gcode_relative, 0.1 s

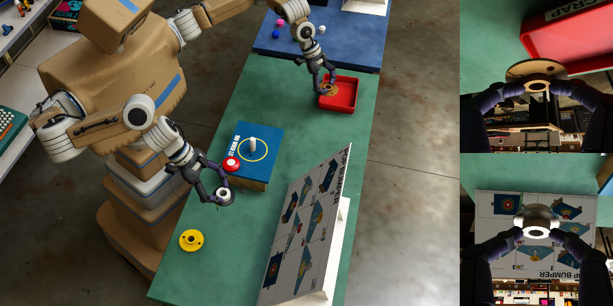R 572 -137 228, 53 24 -81, -42 91 0, 31, tips 0 -25 146, 0 23 146. L 518 475 93, 52 7 -85, -13 99 0, 26, tips 0 22 129, 0 -20 130. Base. Camera 1039 -577 1215, -43 44 -79, 75 65 -4

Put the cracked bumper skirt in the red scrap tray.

T1 G91 G1 X0.0 Y0.0 Z0.0 A0.0 B0.0 C0.0 S16.9
T2 G91 G1 X2.7 Y18.5 Z-6.3 A0.0 B0.3 C1.8 S10.9
T2 M100 (thumb) 0.0 -1.1 -0.9
T2 M100 (index) 0.0 2.0 -1.0
